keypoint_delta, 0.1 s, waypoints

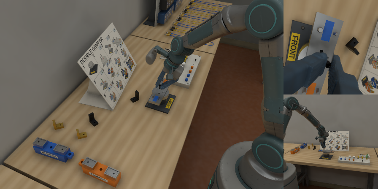R 103 703 848, -31 94 13, -87 -33 37, 8. Base. Camera 1695, 2 67 74, 100 -3 0

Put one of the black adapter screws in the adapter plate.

R500517499493497502506502496 B500500500
